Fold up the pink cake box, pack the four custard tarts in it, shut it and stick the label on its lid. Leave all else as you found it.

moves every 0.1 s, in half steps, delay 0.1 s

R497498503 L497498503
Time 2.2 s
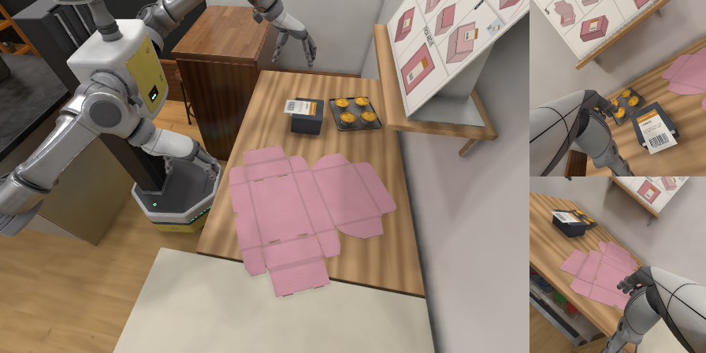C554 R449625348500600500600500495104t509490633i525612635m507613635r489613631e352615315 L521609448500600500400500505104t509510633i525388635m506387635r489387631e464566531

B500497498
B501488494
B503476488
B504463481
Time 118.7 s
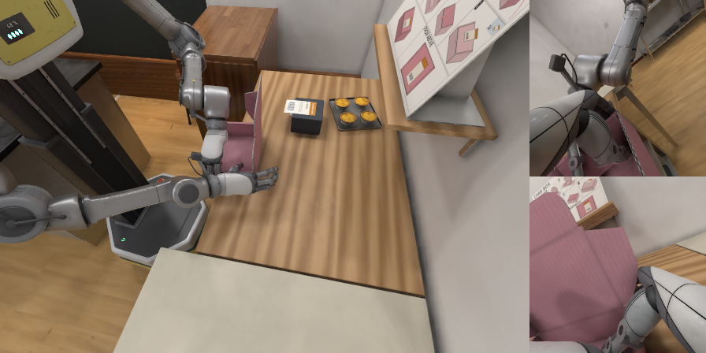C554 R491649367536548580593491463102t510495634i525613634m507613635r488613631e367612309 L457656366505599484515516598037t514477634i525424635m506424635r489423631e426606477

R493506495 L499506496i500505500m500505500r500504500
R495502495 Li500505500m500505500r500504500
R495498497 L497504496i500505500m500505500r500504500
R495494497 Li500505500m500505500r500504500
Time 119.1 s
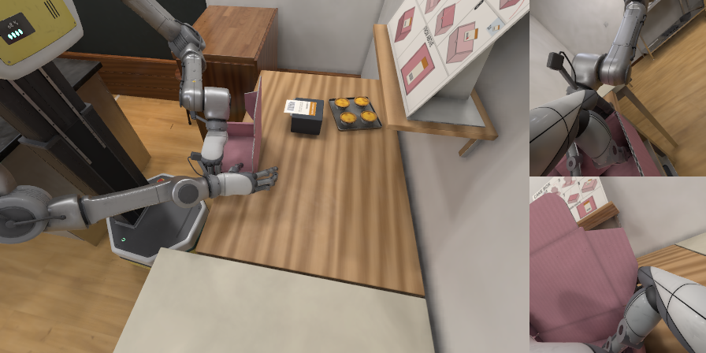C554 R490649366537548580593490463101t510495634i525613634m507613635r488613631e367612309 L457657365505599484515515598032t514479634i525430635m506431635r489428631e426606477

R494492499 Li500499500m500505500r500504500
R496492499 L498502500502500500500t500495500i500502500m500501500r500505500
R496494499 L498502498508500499500t502481497i499509497m500504498r500507500
L497502496514498497500t503469491i498517494m500507496
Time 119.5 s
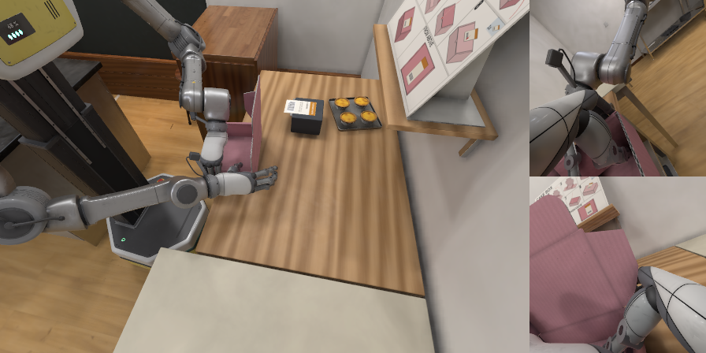C554 R490648366537547580592489463102t509495634i525613634m507613635r488613631e366612309 L457658365505599484515515598030t514479634i525431636m506434636r489433631e426606477

R498498500 L497500496516498497500t503467489i498519493m500510495r500505498
Rt500498500 L498500498516498497500t502470489r500506498
Rt499496500 L498500498516500497500t502469489i497519493m500511496
Rt499496499 L498500498516500497500t502468489i497519494m499511497r500504499
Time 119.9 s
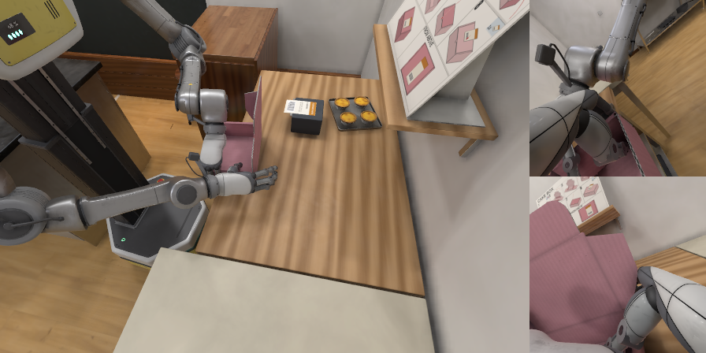C554 R490647366537547580593489464103t509494633i525613634m507613635r488613631e366612309 L457658364506600494514505599018t515471633i525437634m507437634r489437630e428605473

L498500498516498497500t502469489i497518494r500503499
Rt500498499 L500500498514498497500t502470488i497517493m499510497r500503499
L500500500510500498500t502471488i496518493m500511497r500501500
Lt501473489m500510497
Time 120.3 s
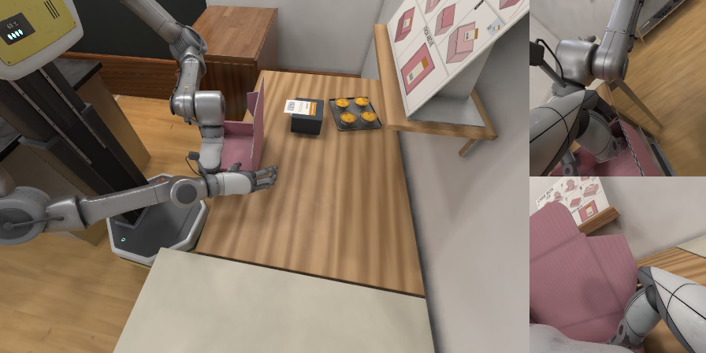C554 R490647366537547580592489464104t509491633i525613634m507613635r488613631e366612309 L457658364508600505514494599004t517463632i525443634m506442633r489441629e430604468

Ri500499501 Lt501473489i497517493m500510496r500501500
Rt500497499 Lt501472488
Lt500472488
Rt500499499 Lt500471487i493514493
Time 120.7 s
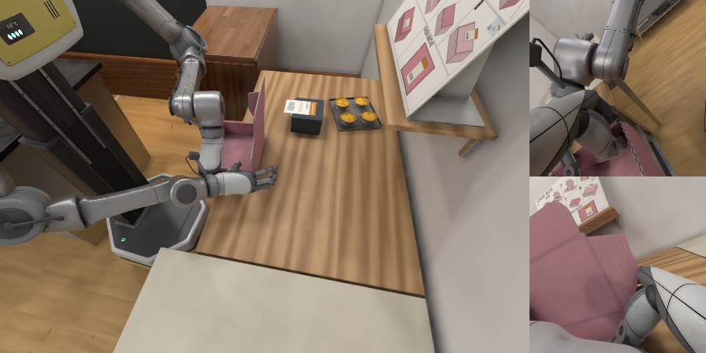C554 R490647366537547580592489463104t509491633i525612635m507613635r488613631e366612309 L457658364508599507514492599003t516464633i529445634m507444634r489442629e430604467

R498502500t500501500 Lt500475490i493512495m499507497
R498506500t500503501 Lt499480493i496510496m499506498r500499501
R498510500 Lt498484495i499509497m499504499
R498514498i499500500 L500502502t497487496i499507497m499505498
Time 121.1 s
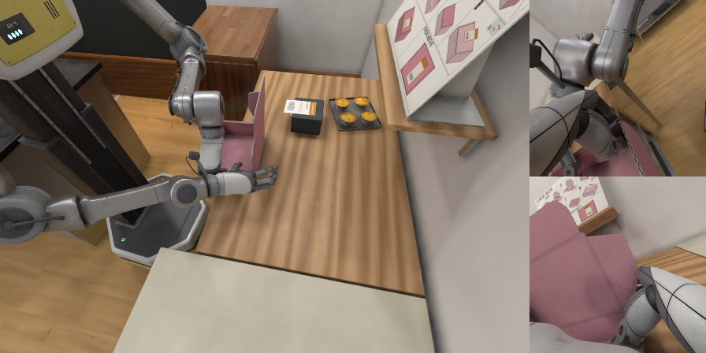C554 R490647366537547580592489463103t509494633i525612635m507613635r488613631e366612309 L457658364508599507514492599004t516464633i524444635m507443635r489442630e430604467

R498516498 Lt497488496m500504498
R498520498 L501504504t496489496i499506497
R497522496 Lt496489496i499505498
R499524496 Lt496490497m500503499
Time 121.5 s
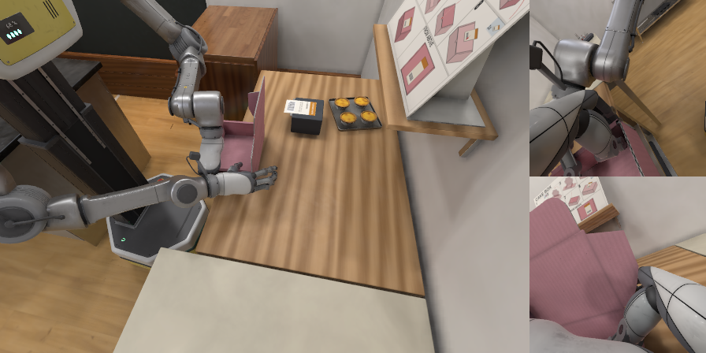C554 R490648367537547580592490463102t509495634i524612635m507613635r488613631e367612310 L457658364508599507514492599005t516465633i525443634m507443634r489441630e430604467

R499528496i501500499 Lt495491497
R499530494i501500500 Lt495491497i499505499
R497530494 Lt495491497
Ri500501500 Lt495492497
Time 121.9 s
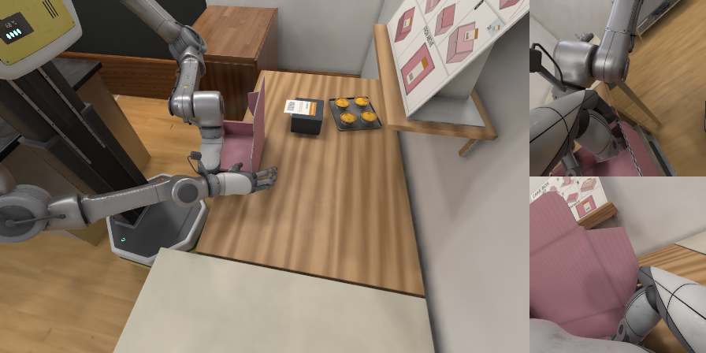C554 R490649367536548580592492463102t509495634i525612635m507613635r488613631e368612309 L457658364509599507514492599005t516464633i525443635m507443635r489441630e431604467

Lt494492497
Rt500499499 Lt494492498i499505498
Lt494492498
R499516492 Lt494487496i499507497m499505498
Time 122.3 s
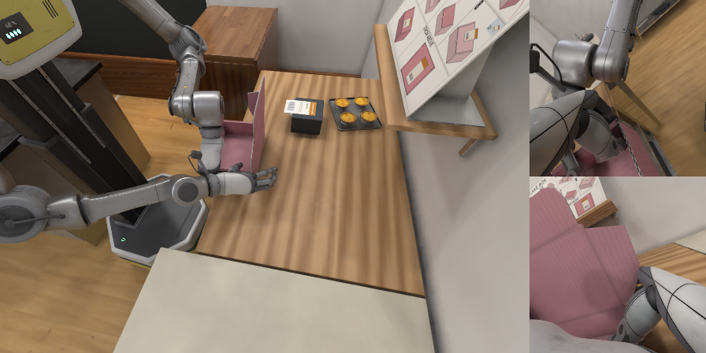C554 R490650367536549579592493462100t510497634i525612635m507613635r488613631e368611309 L457658364508599507514492599005t516465633i525443635m507443635r489441630e431604467

R499494486 Lt495484494i499509496r500501500
R501470475498496490500t500497500 L502502500t495484494m499506498
R501452461493494497500 L507500495t494484494
R498444447485494507500 L510498488500502500500t494484494i498508497r500501500
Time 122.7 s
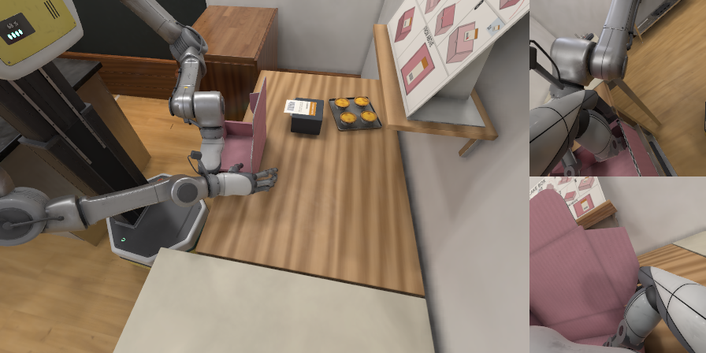C554 R491647364537550579592492462102t510495633i525613635m507613635r488613631e368608303 L457658363508599507514492599005t516464633i525444635m506443635r489442631e431604467

R495456440479494516500t500497500 L513498481500504500500t494483494m500505498r500501500
R496466436475496521500t499496500e559378391 L516498477500504500500t494483494
R502472435474498525500e568366406 L518500474500504500500t494483494i498507497r500501500
R506474434475498527500t500498500 L518498474t494481494i498509497m500506498
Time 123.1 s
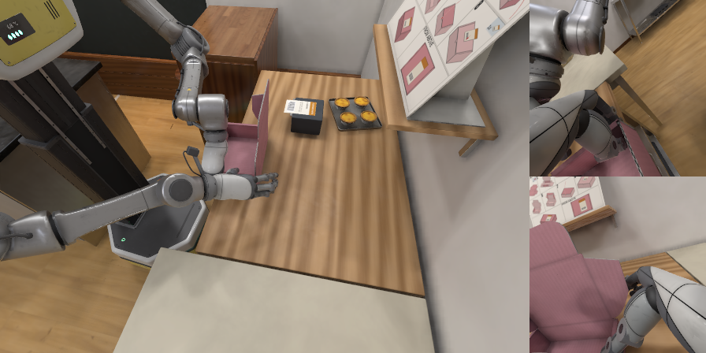C554 R490639351528565571594498465104t509491633i525613635m507613635r488613631e378586281 L461658359508599507516492598005t516465633i525444635m506444635r489443631e434601461

R506476436475498527500 L518498476500504498500t494481493r500501500
R508476435473498528500 L518500476498504498500t494481493
R510478437473498528500 L518500476498504500500t493480493r500501500
R510480447476498523500 L515500481500504500500t493480493i498508497
